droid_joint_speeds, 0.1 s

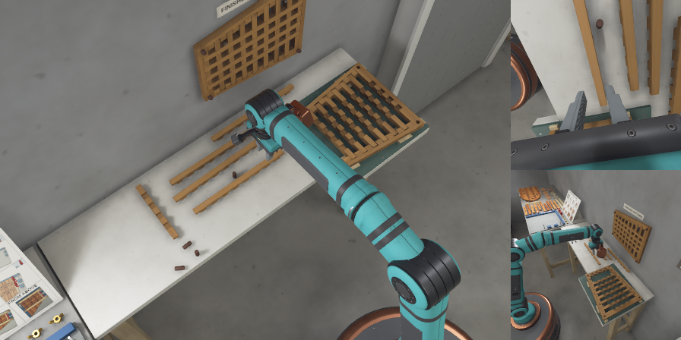R joints 8 13 84 0 82 89, 789 -101 96, 0 0 -100, 99 -12 0, 31. Camera 268 433 1419, 33 -32 -89, -70 -71 -1

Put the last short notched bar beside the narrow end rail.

[-0.32, 0.11, -0.16, 0.00, 0.05, 0.32, 0.72]
